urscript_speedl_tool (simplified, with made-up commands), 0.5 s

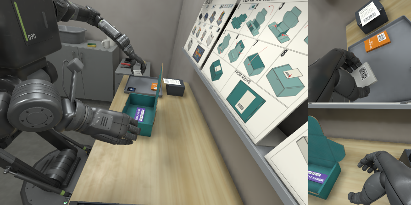R -61 310 325, 7 79 61, 99 0 -10, 65, tips 15 7 124, 21 87 125, 4 87 125, -13 87 122, -27 89 109. L -65 401 979, 0 100 1, -98 0 -20, 50, tips 15 -14 125, 21 -80 125, 4 -80 125, -12 -79 122, -27 -76 109. Base. Camera 1303, 7 55 83, 99 -13 0

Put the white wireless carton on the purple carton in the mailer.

right: speedl(in_tool([-0.001, 0.002, 0.001, 0.00, 0.00, 0.00]), a=5)
right: rq_move(82)
right: set_thumb([0.000, 0.000, 0.000])
right: set_index([0.000, 0.000, 0.000])
right: set_middle([0.000, 0.000, 0.000])
right: set_ring([0.000, 0.000, 0.000])
right: set_little([0.000, 0.000, 0.000])
left: speedl(in_tool([0.208, -0.049, -0.060, -0.01, 0.00, 0.31]), a=5)
left: rq_move(161)
left: set_thumb([0.000, 0.000, 0.000])
left: set_index([0.000, 0.000, 0.000])
left: set_middle([0.000, 0.000, 0.000])
left: set_ring([0.000, 0.000, 0.000])
left: set_little([0.000, 0.000, 0.000])
set_base([0.000, 0.000, 0.000])
